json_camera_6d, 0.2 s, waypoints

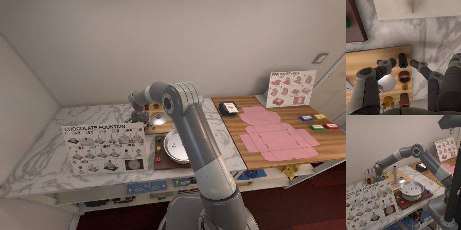R -218 87 931, -8 63 77, -100 -9 -4, 35, tips 0 -31 176, 30 122 159, 0 28 178, -30 122 159. Base. Camera 782, 0 -70 -71
{"arm": {"position": [-0.218, 0.087, 0.931], "rotation": [-0.044, 0.770, -0.637, -0.996, -0.086, -0.036], "gripper": 0.035, "thumb": [0.000, -0.031, 0.176], "index": [0.030, 0.122, 0.159], "middle": [0.000, 0.028, 0.178], "ring": [-0.030, 0.122, 0.159]}, "base": [0.000, 0.000, 0.000]}

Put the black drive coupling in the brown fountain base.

{"arm": {"position": [-0.218, 0.087, 0.931], "rotation": [-0.044, 0.770, -0.637, -0.996, -0.086, -0.036], "gripper": 0.028, "thumb": [0.000, -0.027, 0.176], "index": [0.030, 0.124, 0.157], "middle": [0.000, 0.023, 0.178], "ring": [-0.030, 0.124, 0.157]}, "base": [0.000, 0.000, 0.000]}
